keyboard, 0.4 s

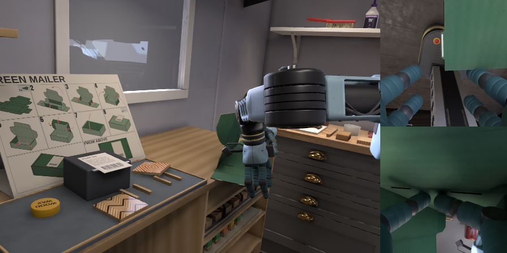R 268 315 1105, -56 59 -58, 79 17 -59, 3, tips 19 -21 131, 19 -2 125, -19 89 117, -19 -93 114. L 224 334 776, 26 97 0, 36 -10 93, 46, tips 18 31 131, 19 -31 131, -19 -31 131, -19 31 131. Base. Camera 1226, 2 22 97, 100 -8 0

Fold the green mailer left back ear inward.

R> d3 s4 e4 z10 thumb -2 8 0 index 0 -1 0 middle 0 2 -1 ring 0 3 3 L> a38 w6 e7
